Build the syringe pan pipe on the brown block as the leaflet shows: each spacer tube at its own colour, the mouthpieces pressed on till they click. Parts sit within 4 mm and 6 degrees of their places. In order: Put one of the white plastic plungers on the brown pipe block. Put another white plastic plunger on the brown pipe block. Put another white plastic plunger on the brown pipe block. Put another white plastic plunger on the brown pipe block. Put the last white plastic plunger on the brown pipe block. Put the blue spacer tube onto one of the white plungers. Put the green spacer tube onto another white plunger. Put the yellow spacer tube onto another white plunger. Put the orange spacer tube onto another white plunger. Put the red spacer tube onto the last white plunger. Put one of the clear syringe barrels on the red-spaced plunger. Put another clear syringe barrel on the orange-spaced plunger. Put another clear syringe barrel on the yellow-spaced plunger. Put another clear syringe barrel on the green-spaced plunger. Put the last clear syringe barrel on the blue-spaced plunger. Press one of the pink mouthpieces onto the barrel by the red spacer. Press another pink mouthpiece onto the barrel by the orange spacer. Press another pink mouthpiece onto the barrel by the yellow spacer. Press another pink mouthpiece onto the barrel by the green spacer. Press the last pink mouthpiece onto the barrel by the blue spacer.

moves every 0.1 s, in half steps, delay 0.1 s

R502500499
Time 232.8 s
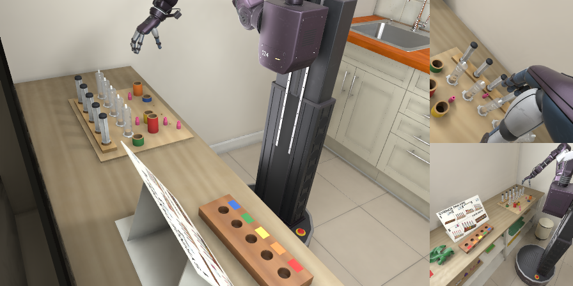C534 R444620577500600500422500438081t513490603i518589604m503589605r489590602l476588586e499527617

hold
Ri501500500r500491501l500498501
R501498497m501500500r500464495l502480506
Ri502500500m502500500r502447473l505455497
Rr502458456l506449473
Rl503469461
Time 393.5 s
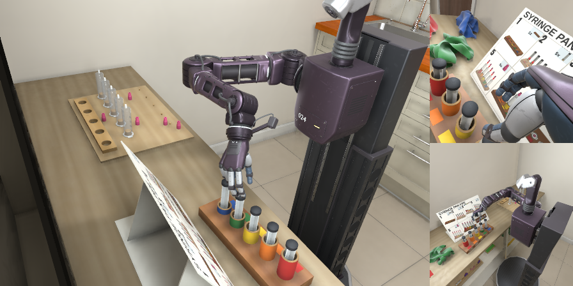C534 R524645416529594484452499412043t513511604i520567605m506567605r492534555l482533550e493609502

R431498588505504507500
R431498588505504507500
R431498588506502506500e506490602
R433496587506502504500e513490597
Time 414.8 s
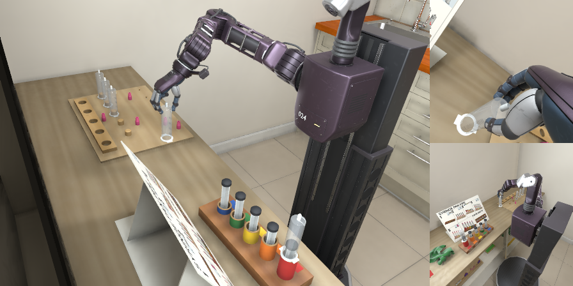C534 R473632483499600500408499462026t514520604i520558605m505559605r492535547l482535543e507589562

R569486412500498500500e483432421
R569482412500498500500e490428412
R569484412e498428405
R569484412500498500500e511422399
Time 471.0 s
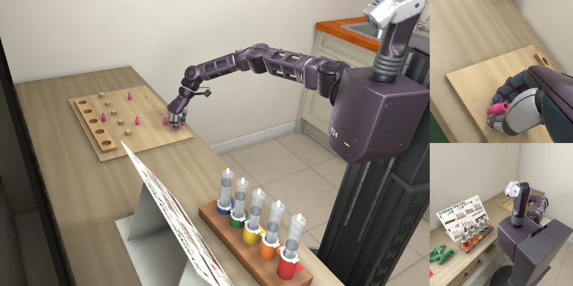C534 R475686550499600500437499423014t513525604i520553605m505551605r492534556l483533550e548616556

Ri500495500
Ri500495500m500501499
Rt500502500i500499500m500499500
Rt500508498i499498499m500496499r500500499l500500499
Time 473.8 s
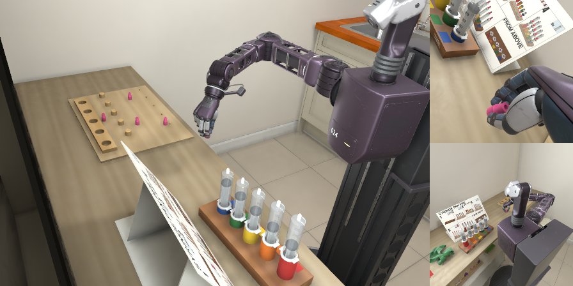C534 R504655488500600500454500411009t513527604i520548605m505549605r491536547l482535543e554606561

R545472399500492500500
R544472402500492500500
R546472401497490499500
R545472399497490499500
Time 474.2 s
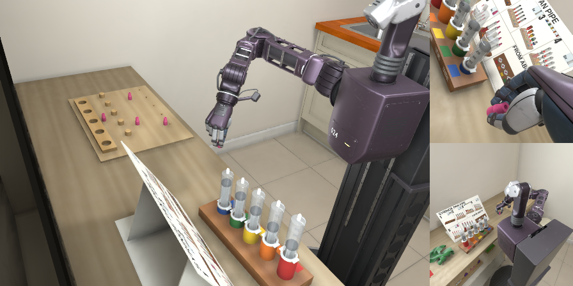C534 R514649467499600501459500409009t513527604i520548605m505549605r491536547l482535543e542600551

R545472399500492500500e443468423
R547472399500492500500e447464410
R547472399500490500500e453464404
R547472399498490501500
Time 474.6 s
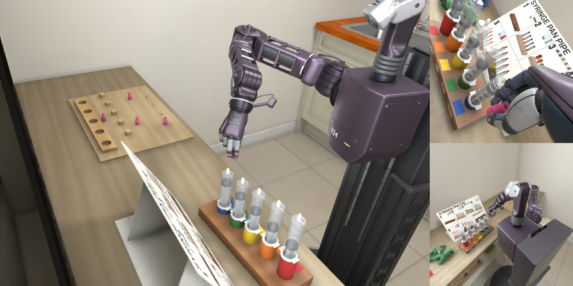C534 R523644446500600501465501406009t513527604i520548605m505549605r491536547l482535543e530593535

R547472399497492499500
R547472399499492498500
R546472401500492500500
R546472401498490501500e494470394
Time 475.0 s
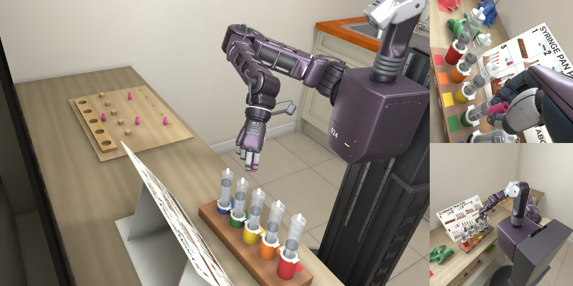C534 R533638425500600501471501404009t513527604i520548605m505549605r491536547l482535543e523587513

R546472401498492501500
R548472400500492500500
R547472399500492500500t500513495i499494498
R546472401498490501500
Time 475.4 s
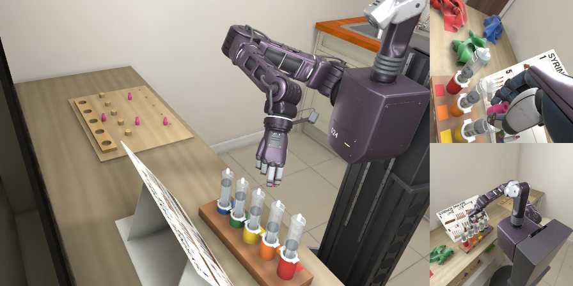C534 R542632405500600501477501403009t513527604i520548605m505549605r491536547l482535543e523582490

R541476411498492501500
R535480424498494501500
R527484444498494501500e523490450
R517488464
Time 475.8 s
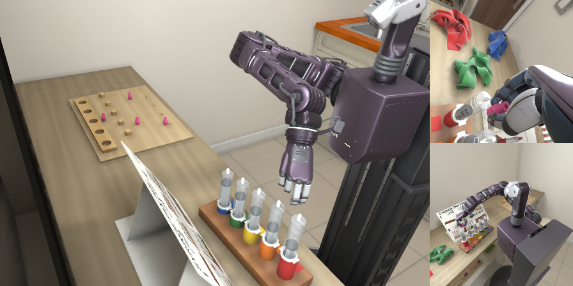C534 R551627384500600501483501401009t513527604i520548605m505549605r491536547l482535543e529579469

R509494484t500511497i499495499m500494498r500501499
Rt499508498i499496499m500495498
hold
R500500500
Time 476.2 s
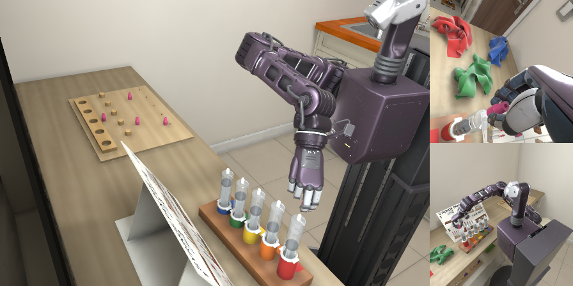C534 R553626381500600500484500401009t513527604i520548605m505549605r491536547l482535543e530579467

Rt501509497
R500504500498500501500t501512496i499495498m500494497
R496514501494500502500
R494520502492500503500t501512496
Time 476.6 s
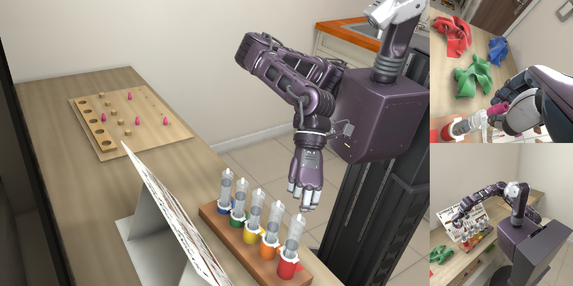C534 R553626381500600500484500401009t513527604i520548605m505549605r491536547l482535543e530579467

R498522501
R500520500m499493497
R502518499
R502516499
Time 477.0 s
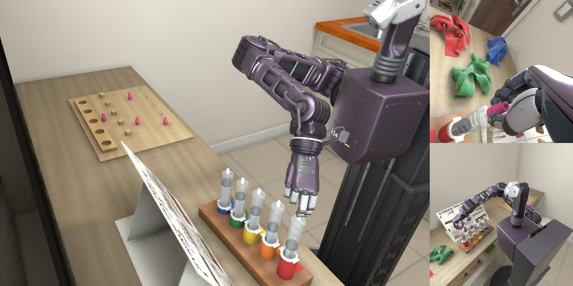C534 R552630381499600496484496401009t513527604i520548605m506549605r491536547l482535543e528582468

R502516499
R502516499t501513496i498493498
R503516501t501515495i498493497m500492496
R503516501t502517494i498492497m499491496
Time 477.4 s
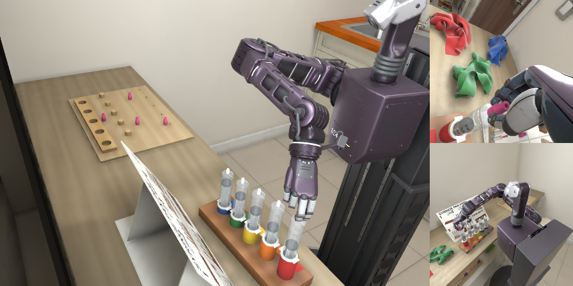C534 R552633381499600496484496401009t513527604i520548605m505549605r491536547l482535543e528583468

hold
hold
hold
R502504499t501513496i499494498m500493497
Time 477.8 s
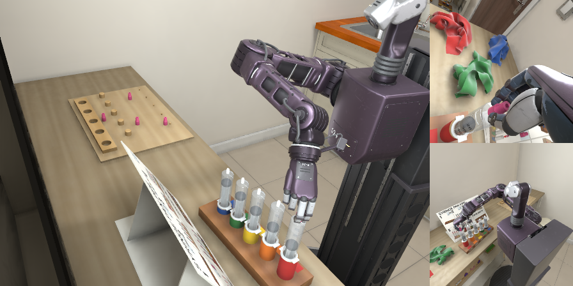C534 R552634381499600496484496401008t513528604i519548605m504549605r491536547l482535543e528584468

Rt500504499i500498499m500498499
R502502499t500499500i500501500m500501500
R500498500t500497500i500503500m500503500
R502486499t500495500i500505500m500505500
R500468500t500492500i500511500m501510500r500499503l500500501
R499444504t500495500i500509500l500498505
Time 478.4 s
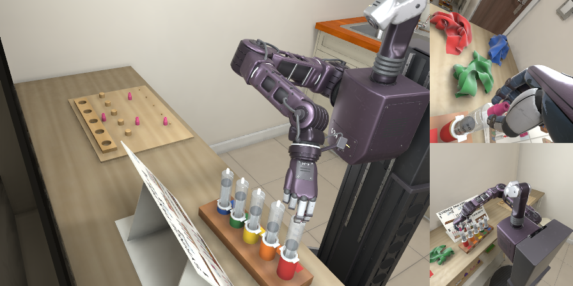C534 R552632381499600496484496401017t513523604i520553605m504553605r491536547l482535543e528582468

R496430512500502500500i500505500m501505500r500498505l500499504
R485442535500512500500r500500503l500500502e503458539
R473466561500524500500r500501503l500500501
R463496581502532499500r500500502l500500501
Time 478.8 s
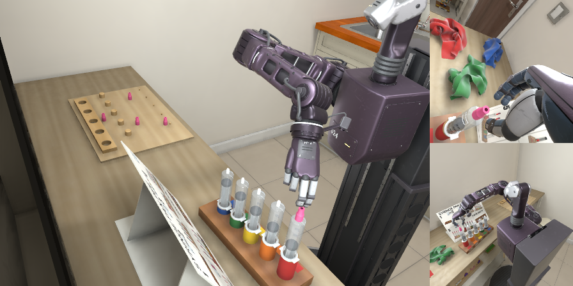C534 R550621385499600496481496402028t513519604i520560605m505560605r491535552l481534547e529577472

R455518590502534499500
R454528593500534500500r500500501l501500501
R454530593500536500500r500500501l501500501
R455530594502536499500e495506582
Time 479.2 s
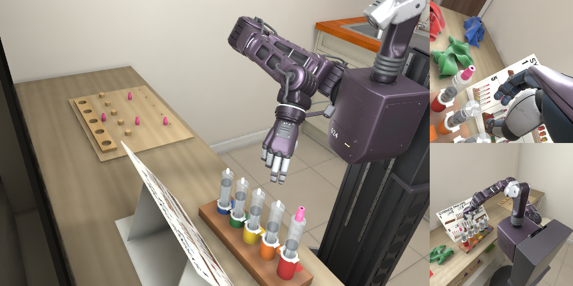C534 R541623402498600496459496409028t513519604i520560605m505560605r491535554l482533548e526575488

R456530592502534499500l500500501e499508581
R456528592502534499500r500499501e503512580
R454530593502536499500
R456528592502536499500
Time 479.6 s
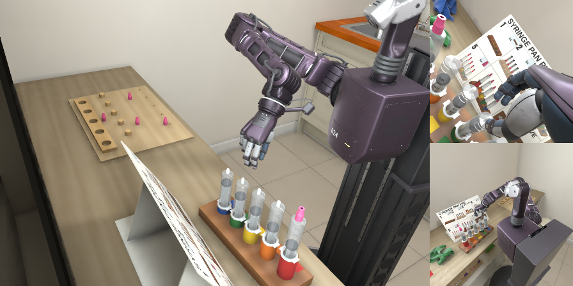C534 R531629422498600497437496423028t513519604i520560605m505560605r491535555l482533549e525577506

R456528592502534499500e515520579
R456528592502534499500e525506578
R455528590502534499500e529506575
R455528590502534499500e528522573
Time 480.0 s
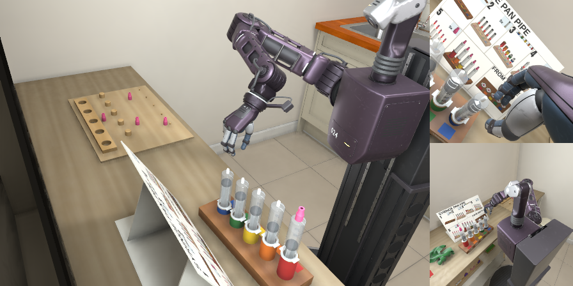C534 R521635442498600498419497441028t513519604i520560605m505560605r491534555l482533549e528581524

R454528593502536499500e530530572
R455530594502536499500e533534569
R454528593503536501500e533534565
R455528590503534501500e534536560
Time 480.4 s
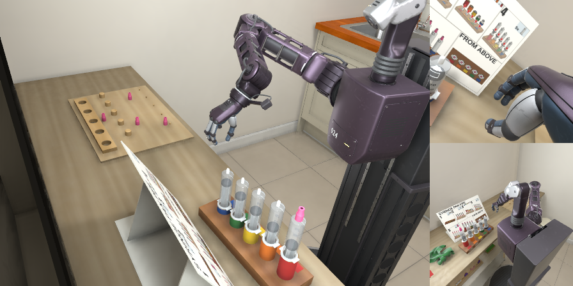C534 R511641462499600498407498463028t513519604i520560605m505560605r491534555l482533549e534587539

R454528593502536499500e536534555
R454530593500536500500e539530550
R454528593501534502500e538528542
R454528593502534499500e533528535
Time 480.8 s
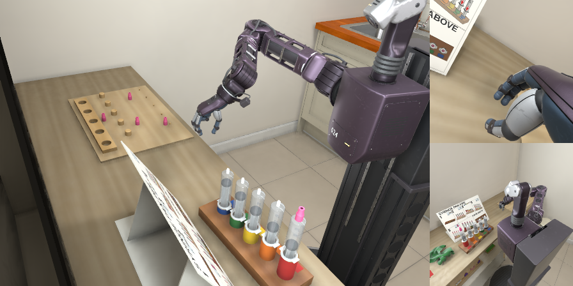C534 R500648484499600499400499491028t513519604i520560605m505560605r491534555l482533549e544595552

R456528592502536499500e530524530
R455528590500536500500e525522523
R454528591501534502500
R454526591503534501500
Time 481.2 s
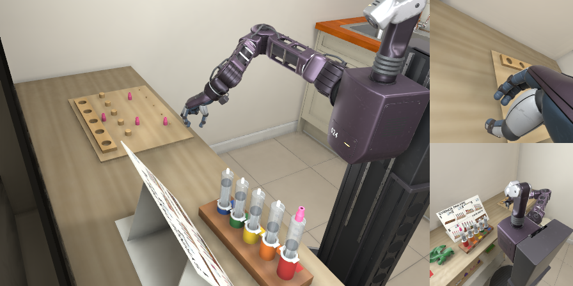C534 R491654501499600499401499513028t513519604i520560605m505560605r491534555l482533549e548599557

R455528594502536499500
R456528592500536500500
R455528590500534500500
R454526591503534501500
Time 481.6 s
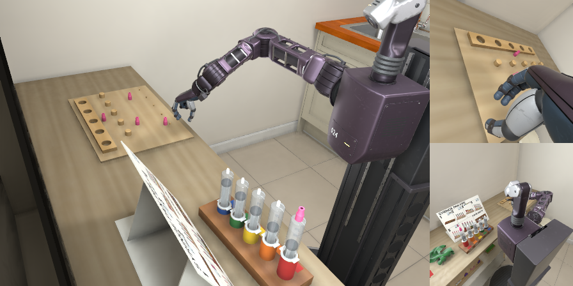C534 R481660521500600500407500538028t513519604i520560605m505560605r491534555l482533549e551602559

R454526591503534501500
R454526591500536500500
R455526588500534500500e474504480
R460524578503530501500e470498475
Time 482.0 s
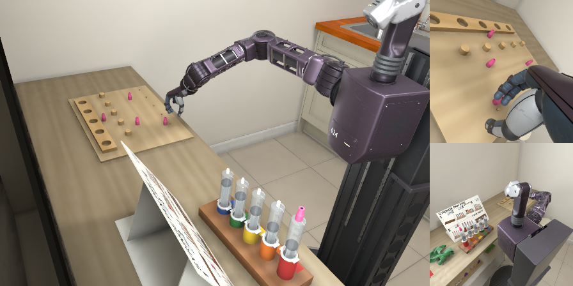C534 R471666541500600500420500560028t513519604i520560605m505560605r491534555l482533549e549604558

R464518568503526501500e470502475
R472512548501520502500
R483508529501512502500
R491502512
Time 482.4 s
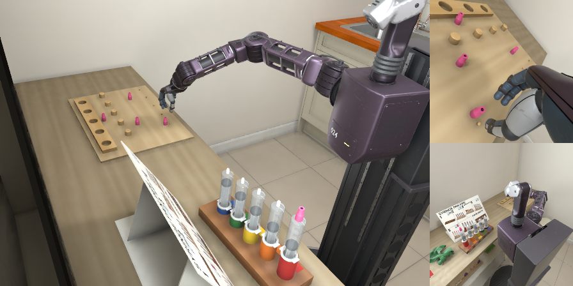C534 R463671555500600500433500574028t513519604i520560605m505560605r491534555l482533549e543605553

hold
hold
hold
R501498497500502500500
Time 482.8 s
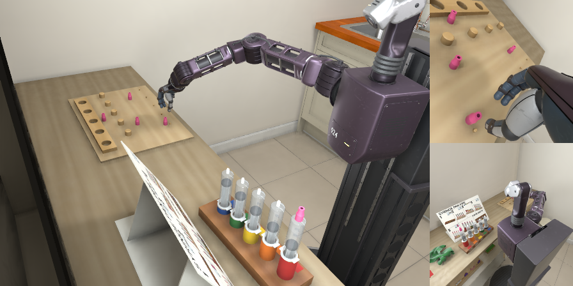C534 R462671557500600501434500575028t513519604i520560605m505560605r491534555l482533549e542605552

R501500497l501499501
R501512496500500500500t500503500i500498500m500499500l501499500
R499526492t500502500m500498500
R499542490t500504500
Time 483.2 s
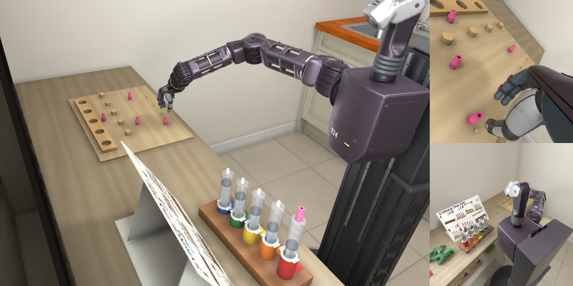C534 R462672557500600500435500576027t513520604i520559605m505560605r492534555l482533550e541606551

R499550492t500500501
R501548496t500503500i500498500m500499500
R501540497t500502500i500496500m500496500l500500501
R501526497t500504500i500496500
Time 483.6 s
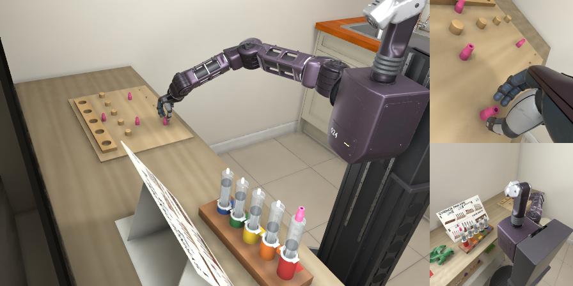C534 R462683556500600500435500576022t513523604i520557605m505558605r492534555l482532550e538611548

R501514497i500496500m500496500
Rt500503500i500496500m500496500
Rt500504500i500496500m500496500
Ri500496500m500496500
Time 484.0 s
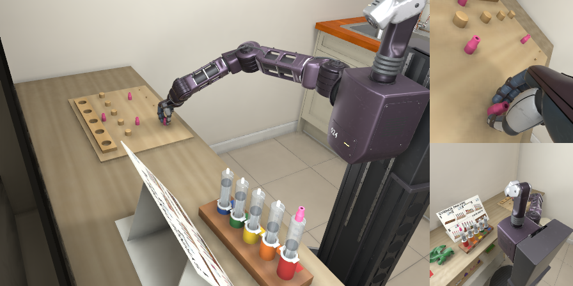C534 R461686555500600500435500576014t513526604i520552605m505553605r492534555l482532550e538612547

Rt500499500i500495500m501500500
Rt500504499i500499499m500499499l500500499
R504490499t501510497i499497498m500497498r500500498l500500498
R504476499t501514495i499496498m500495498l501500498
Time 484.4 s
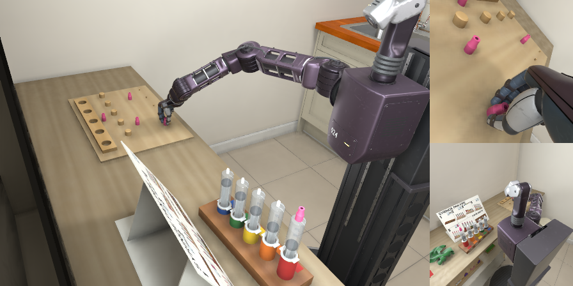C534 R461686555500600500435500576012t513526605i520549606m505551605r492534555l482532550e538612547

R510462486500494500500t501510497i499496499m500496499r500500497l501500498
R519452464500486500500m500495498l501500498
R531454438500478500500i499494498r500500498l501500498
R541458418500470500500t501510497i499493498m499494498r500500498l500500498
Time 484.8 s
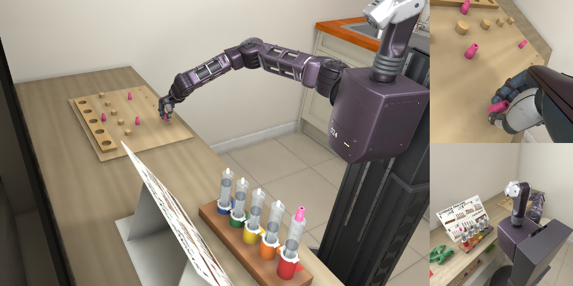C534 R463679552500600500431500572010t513529604i520551605m505552605r492534552l483533548e541608551

R548464407500466500500t501512496m499494497r500500498l500500498e529480522
R550466402500464500500t501513496m500493498r500500498l500500498e523480517
R550468402499464498500i499493497m500493497r500500498
R550468402499464498500r500501498l500501499
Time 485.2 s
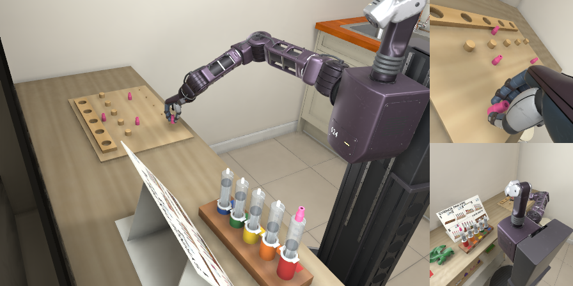C534 R473670532499600501415498552009t513529604i520550605m505551605r492534550l482533545e547604557

R549466404499464498500l500501499
R549466404499464498500
R550466402499464498500
R549466400499464498500t501514495r500501499l500501499e488482489
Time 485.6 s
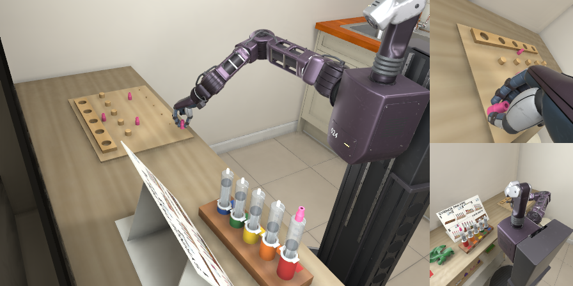C534 R484663512499600501404499529009t513528604i520549605m505550605r492534548l482534544e548603557

R548466400499464498500e481476483
R548468400499464498500
R550468402499464498500
R548468402500464500500
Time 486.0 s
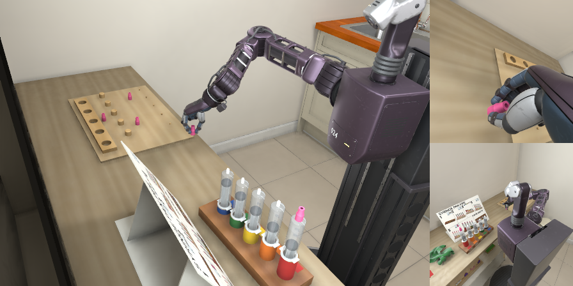C534 R492657495499600501400499507009t513529604i520549605m505550605r492535548l482535543e544599554

R548466402500464500500
R548466402499464498500e466470457
R548466402499464498500e465464449
R548466402499464498500e466464446
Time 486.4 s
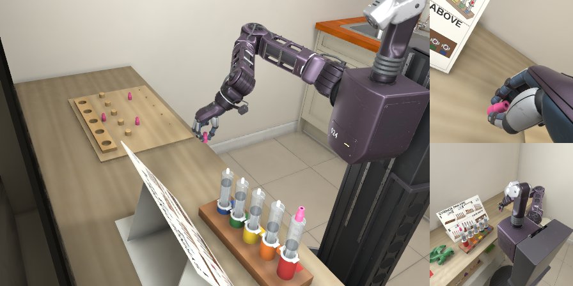C534 R502651475499600501402499481009t513529604i520549605m505550605r492535547l482535543e537594545

R550466402500464500500e467464437
R549466404500464500500
R548466402500464500500
R548468402499464498500
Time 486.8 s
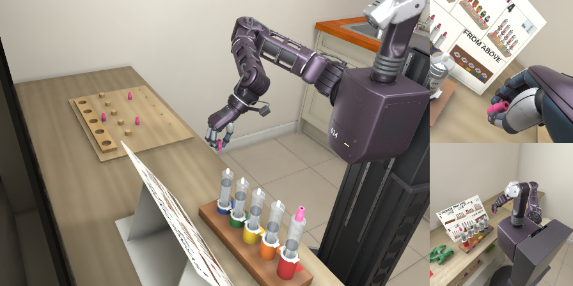C534 R512644455499600501410500456009t513529604i520549605m505550605r492535547l482535543e530586532

R549466404499464498500e482468426
R549466404497466499500e486468424
R549466404498466501500e490472423
R549468404500464500500e494476422
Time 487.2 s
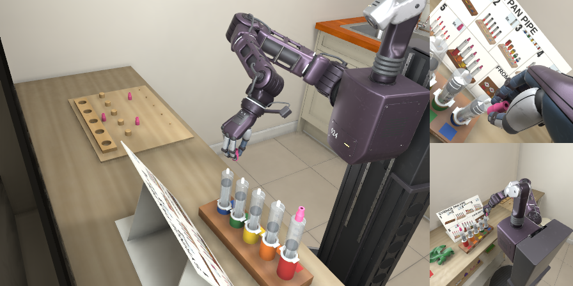C534 R522637435500600501424500435009t513529604i520549605m505550605r492535547l482535543e526580516

R549466404500464500500e497478420
R549466404497464499500e501482423
R549466404497464499500
R549466404500466500500
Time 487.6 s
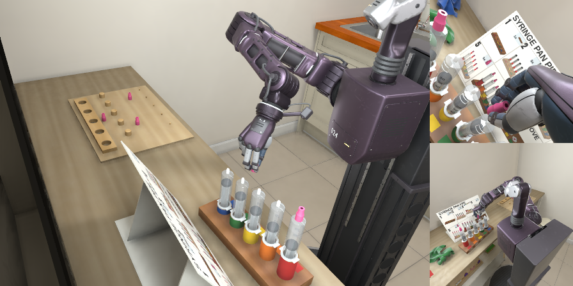C534 R532630415500600501443500418009t513529604i520549605m505550605r492535547l482535543e525575498

R545474412500468500500
R537492425498472501500
R525510451498480501500
R513522476
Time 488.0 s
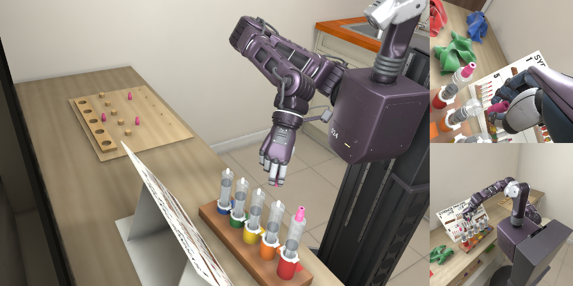C534 R542625397500600501464501407009t513529604i520549605m505550605r492535547l482535543e527574483

R504522492
R502512499
hold
hold
